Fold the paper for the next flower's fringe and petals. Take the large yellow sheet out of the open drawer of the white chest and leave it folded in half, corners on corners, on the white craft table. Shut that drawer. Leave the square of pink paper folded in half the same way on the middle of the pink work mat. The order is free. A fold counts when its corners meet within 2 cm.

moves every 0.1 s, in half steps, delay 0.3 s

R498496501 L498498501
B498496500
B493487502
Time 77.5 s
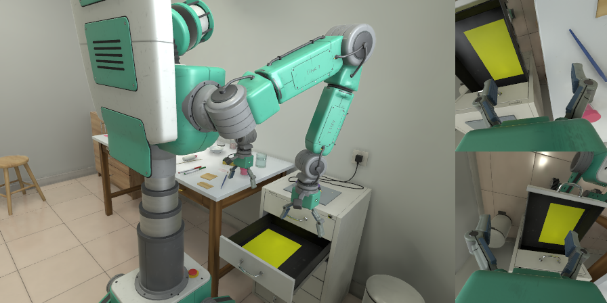C518 R569625439500600500428500569116e581487440 L525627523500600500428500569116e473522566

B486474504
B479462505
B475453506
L504496491 B472448507
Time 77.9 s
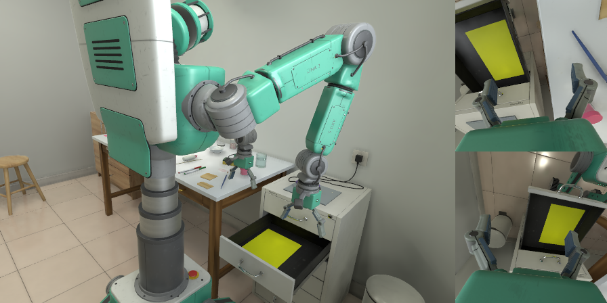C518 R570624437500600499428501569116e582487437 L525627520500600500428500569116e473522564

B471447507
B473450506
B476457505
B481466504
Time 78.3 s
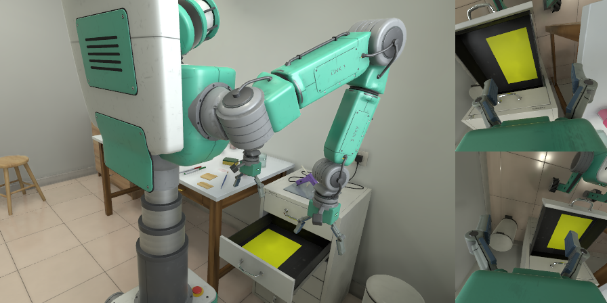C518 R578625416500600500427500568116e589487418 L532627498500600500426500568116e479522544

B487478503
B495490502
R493494506
hold
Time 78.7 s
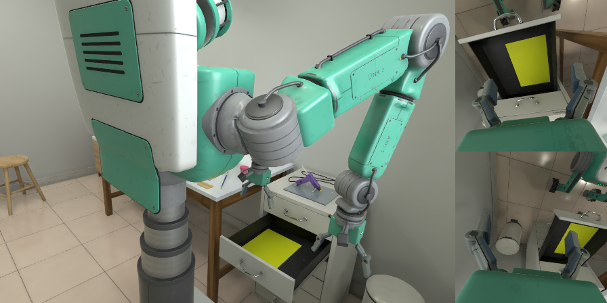C518 R585625398499600500425499567116e596487401 L538627480499600501425499566116e483522524

hold
hold
hold
hold
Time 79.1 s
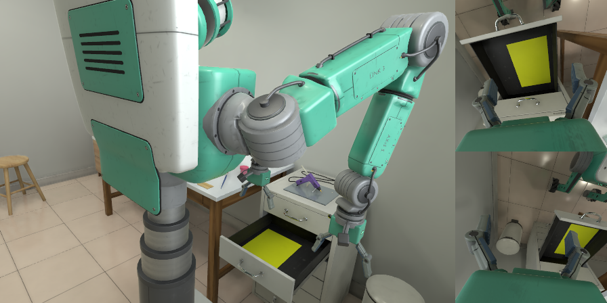C518 R585625399500600500425500566116e596486400 L537627481500600500425500566116e483521522

hold
hold
hold
R494502514500492500496 L497504505500492500496
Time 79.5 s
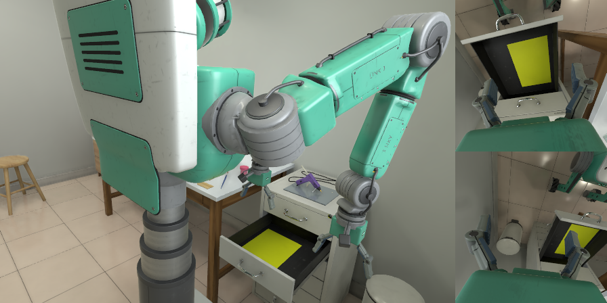C518 R585625397500600500425500566116e597487399 L538627480500600500425500566116e484522521

R492510531500482500488 L499510511500482500489
R489518551502472499500 L500518515498474499500
R484524564502466499481 L501522518498468499483
R482526569502464499500 L501522518500466500500
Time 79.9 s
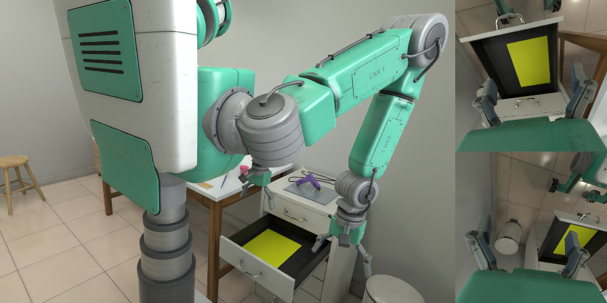C518 R585626399500600500423500563116e597487400 L538627480500600500422499563116e484522521

R482526571502462499485 L501522518500466500493
R484526569504462499500 L501522518499466498500
R484526569502462501492 L499522519498466499492
R484524569502462501500 L501522518498466501500
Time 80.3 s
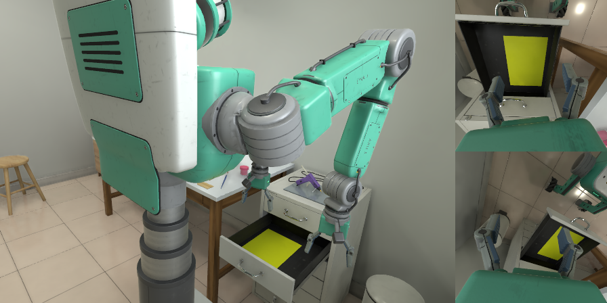C518 R582632413500600501409499542093e592492413 L538633484500600499410500543094e483525522

R484524571504462499492 L501522518500466500493
R485526568504462499500 L501522518499466498500
R484526569502462499491 L501522518499466498493
R484526569502464499500 L501522518498466501500
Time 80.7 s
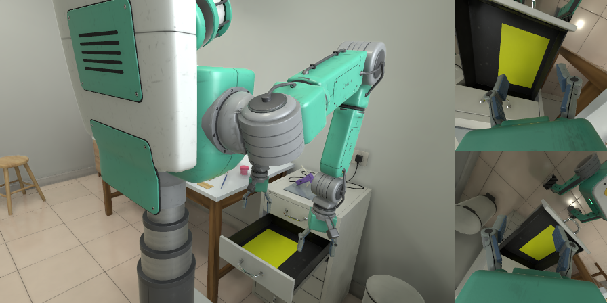C518 R579639430499600503401499511074e582500428 L539639489500600498401500516077e483530523

R484526571502462499492 L501522518498466501492
R485526568504462499500 L501522518499466498500
R484526569504462499492 L501522518499466498493
R484526569502462501500 L501522518500466500500
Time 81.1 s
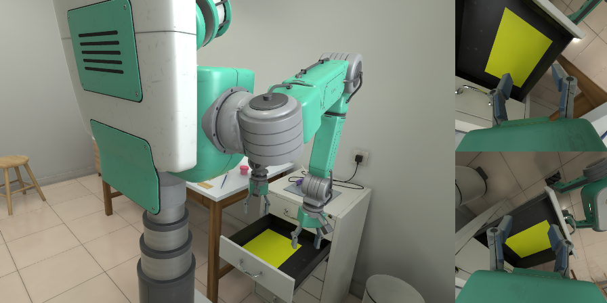C518 R576644443498600503401498487061e577504434 L540643492501600497400501494066e482533524

R485526568502464501492 L501522518500466500492
R486524570504464499500 L501524518498466499500
R484524569504462499491 L501522518498468499493
R484526569502462499500 L501522518500466500500
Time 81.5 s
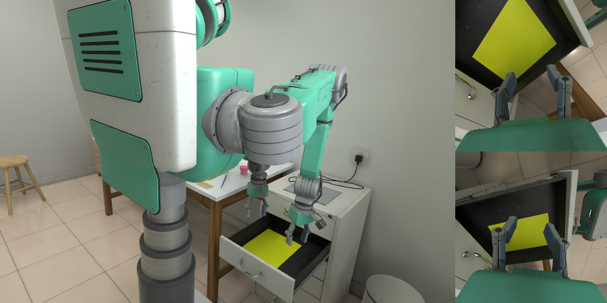C518 R573651458496600504409498459046e571512440 L540649496502600497405501468052e481538524

R487526566502464499496 L501522518500466500493
R488520553504470499500 L501522518500466500500
R490512538502478499500 L501522518499468498495
R495504520502488499500 L502518514499472498500
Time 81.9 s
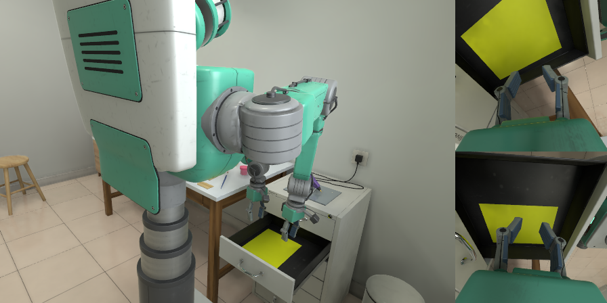C518 R570657473495600504424499436031e567521444 L541655501503600497416500445038e481542524

L501512510500478500500
L499506504500488500500
hold
hold
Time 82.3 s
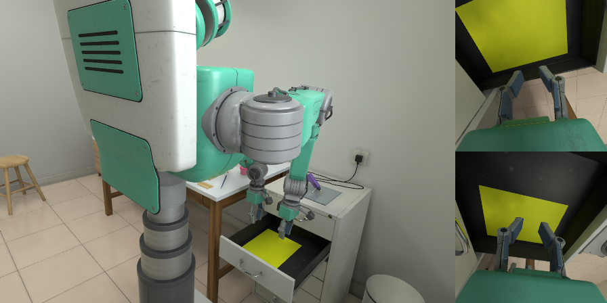C518 R568660480495600504433500426031e566527445 L541660504504600497430500428030e480546524

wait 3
R499496498 L499492496
hold
hold
R499496498
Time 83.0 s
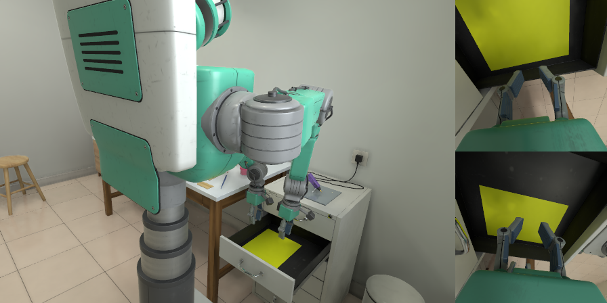C518 R568660480495600505433500426031e566527445 L541660505504600497433500426030e480547524

hold
R498498499 L499498498
R498510501 L502510499
R501528504 L502528501
R505558509 L507558504
R506582513 L512582507
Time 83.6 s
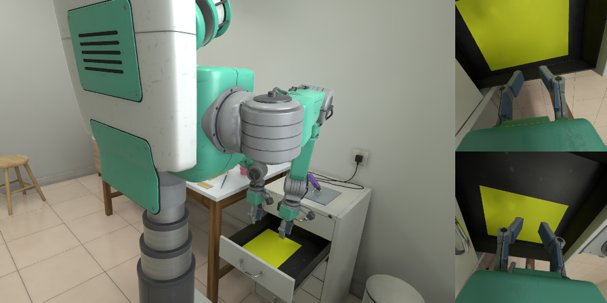C518 R568660480495600505433500426031e566528445 L541660505504600497433500426030e480548523

R504588514 L512588507
R504578514 L510578508
R502556508 L505558505
R501538502 L502540501
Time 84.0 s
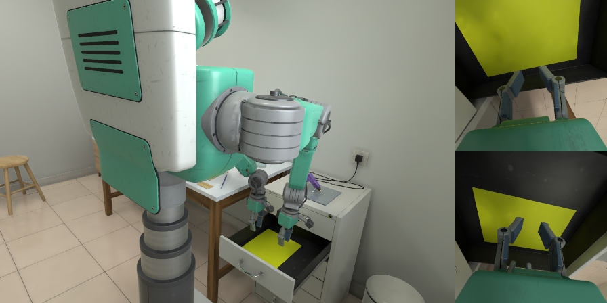C518 R569672482495600505433500426031e566540445 L543672506504600496433500426030e481559518

R500526500 L500526500
R499522498 L498520499
L498512499
R499508498
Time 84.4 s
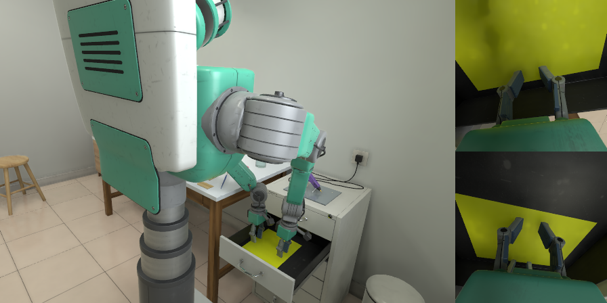C518 R570686484495600505433500426031e564558441 L545686507504600496433500426030e481575507

hold
R499508498500500500497
R499508496500500500508
hold
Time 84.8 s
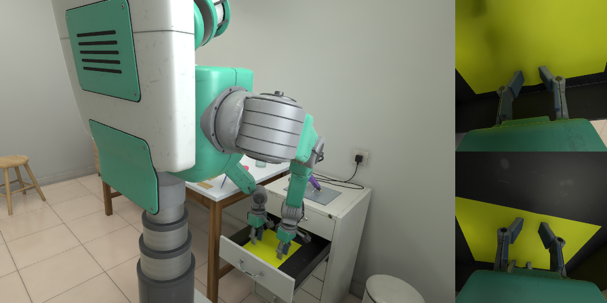C518 R570688485495600505433500426030e563560441 L545688507504600497433501426031e481576506

R499506496501500502490 L497508497498500501490
R499504496 L497504497
R497502497 L495502497500500500490
hold
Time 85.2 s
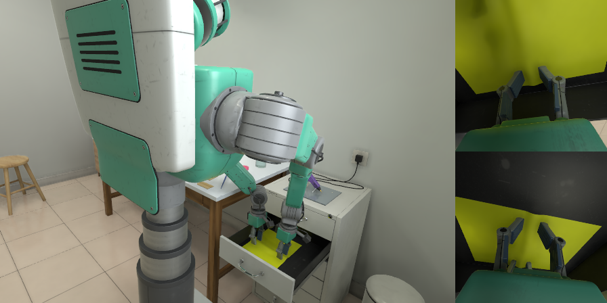C518 R570688485496600505433501426030e563560441 L545688507504600497433501426030e481576506

hold
R499502496500500500490 L495502497500500500490
L497502497500500500490
L497502497498500501490
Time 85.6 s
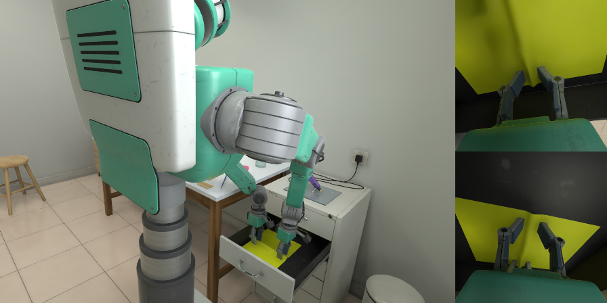C518 R570687485495600505433500426024e564559441 L545688507504600497433501426022e481575506

hold
hold
L495502497
R499502496500500500492 L495502497500500500495
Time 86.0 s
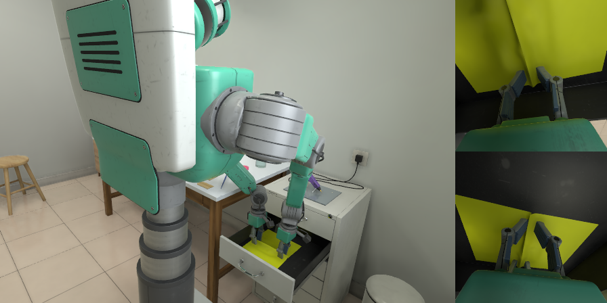C518 R570687485495600505433500425015e563559441 L545688507504600497433500426022e481575506

R499502496500500500492
R499502496500502500493
hold
R499502496500500500500
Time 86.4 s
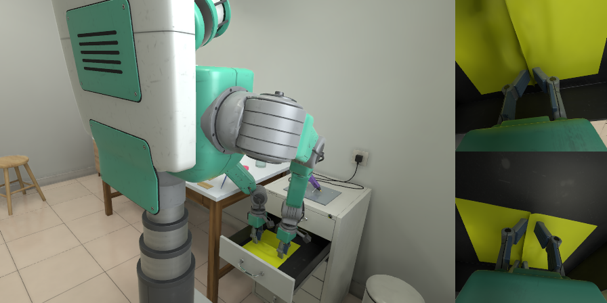C518 R570687485495600505433500425015e564559441 L545688507504600497433501426007e481576506

hold
hold
hold
hold
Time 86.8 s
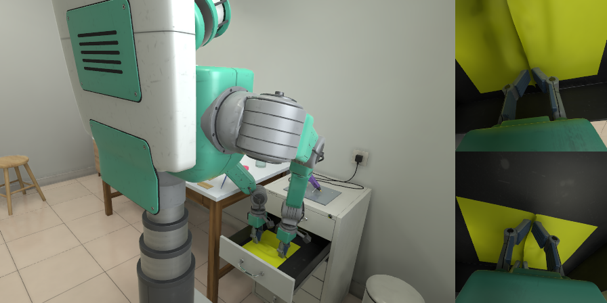C518 R570688485495600505433501426006e563559441 L545688507504600497433501426006e481575506

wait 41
R499502498500500500495 L495502497501500502495
hold
R499504496 L495504497
hold
hold
hold
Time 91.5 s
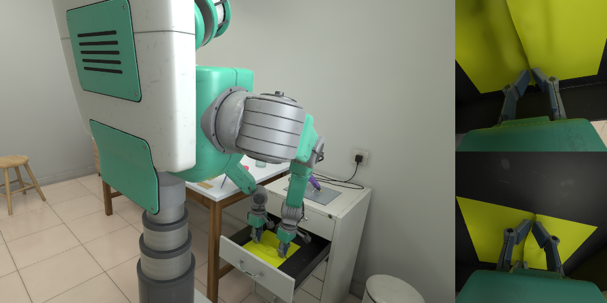C518 R570688485495600505433501426006e563559441 L545688507504600497433501426006e481576506

hold
hold
hold
hold
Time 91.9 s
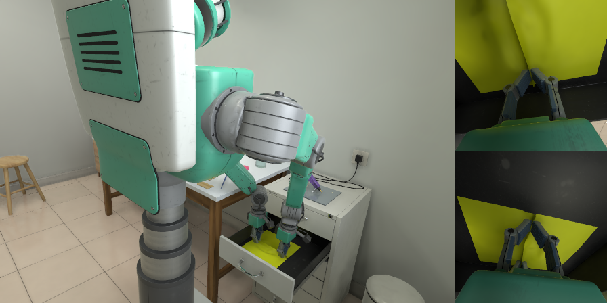C518 R570688485495600505433501426003e563560441 L545688507504600497433500426003e481576506

Re492510500
hold
Re485508504
Re481510507
R497502497e479508508 L496502499499500498500
R495494495505500495500 L495494495507500494500
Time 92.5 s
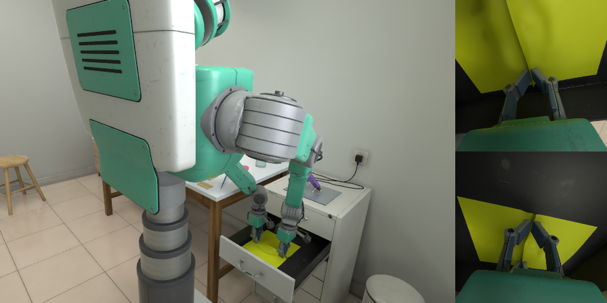C518 R570688485495600505433501426003e562559441 L545688507504600497433500426003e481576506

R492484492513500488500 L492484492513500488500
R489470489522500482500 L489470491522500482500
R486460487527500478500 L487458489525500477500
R487458489527500478500e482454517 L484458486525500477500e524434512
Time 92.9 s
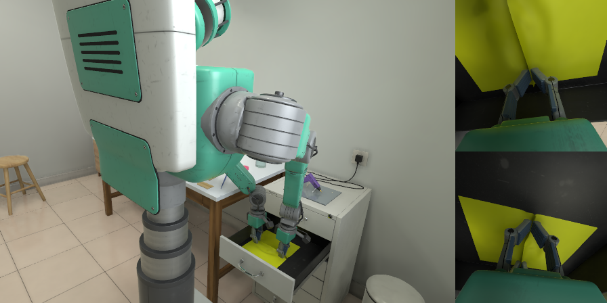C518 R569687484498600508433504426002e559558444 L545687506507600500433505426003e481574508

R491462488523500477500e504466505 L484464486523498479500
R493464483522502475500e518478497 L488466485523498479500
R489464482525500477500e521488494 L488464485527500476500
R487464483529500476500e521498492 L486462485528500474500
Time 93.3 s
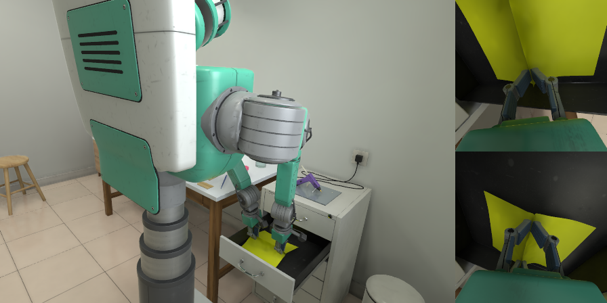C518 R567679482515595528437531429002e555544449 L542679504524595520436531430003e486557513

R485466481529500476500e520512490 L483464484528500474500
R482468480528500474500e518522489 L483466482529500476500
R482470478528500474500e517532487 L480470481531498475500
R479472477531500475500e513542486 L480472479530498473500
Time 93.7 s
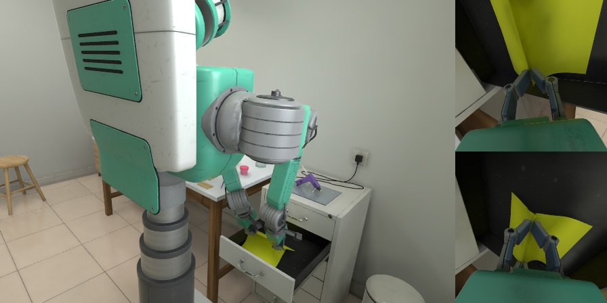C518 R564673478529585543443552436002e558542448 L539673501539585535442552437003e485556515

R481474476531500475500e510548485 L478474479528500474500
R477476477527500476500e510550483 L477474477527500476500
R476476473522500482500e511548480 L474476474522498482500
R472478466509500494500e527526478 L471478469509498494500
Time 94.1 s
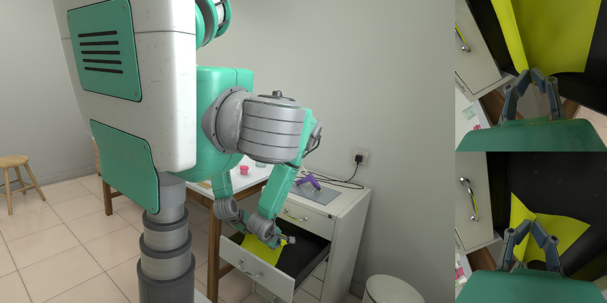C518 R560666474544568559454573449002e561547446 L535667496553568551454573449003e485559512

R464478460491500511500e546496477 L463478462491500511500
R462480459479500520500e545472484 L460478459479500522500
R462484459475500523500 L458484460474500526500
R464490460474500526500 L460490461472498526500
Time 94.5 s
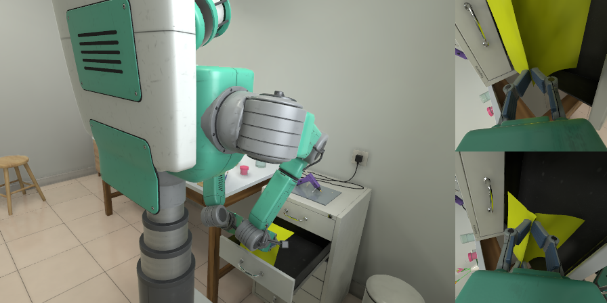C518 R554662467549558565461581456002e564555442 L530662490559558557461582457003e487563508

R467494463472500526500 L466492466472500526500
R470494467470500527500 L469494469472500526500
R471496469470500527500e525460491 L469496469472500526500
R473496468472502526500 L471496469472500526500e496466518
